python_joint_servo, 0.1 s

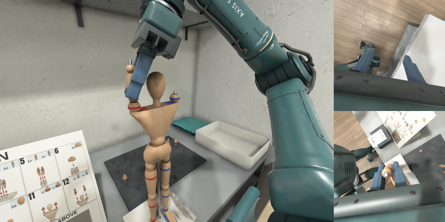R joints 141 52 -87 102 -42 99 -3, 323 -167 415, 14 39 -91, 93 -36 -1, 19. L joints 126 4 99 126 -115 -61 -25, 182 511 101, 1 0 -100, 99 10 1, 66. Torso joints 294. Base. Head -40 20. Camera 101 -60 463, 72 -60 -34, -64 -77 0
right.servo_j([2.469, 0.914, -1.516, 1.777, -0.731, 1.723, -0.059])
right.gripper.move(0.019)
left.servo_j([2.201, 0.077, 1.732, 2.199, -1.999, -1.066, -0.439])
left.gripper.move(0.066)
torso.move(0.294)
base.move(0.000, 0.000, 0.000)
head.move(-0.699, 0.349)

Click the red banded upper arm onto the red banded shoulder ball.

right.servo_j([2.478, 0.932, -1.549, 1.809, -0.730, 1.695, -0.069])
right.gripper.move(0.000)
left.servo_j([2.200, 0.075, 1.732, 2.200, -1.999, -1.066, -0.438])
head.move(-0.699, 0.350)
